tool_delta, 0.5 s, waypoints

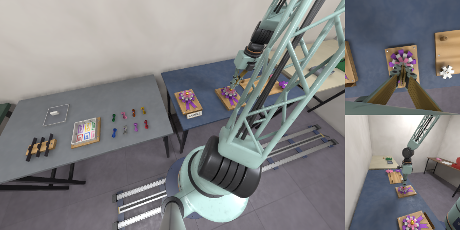R 442 592 634, 0 100 0, 100 0 4, 0. Base. Camera 689, 0 84 54, 100 0 0

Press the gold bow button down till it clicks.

R500500518
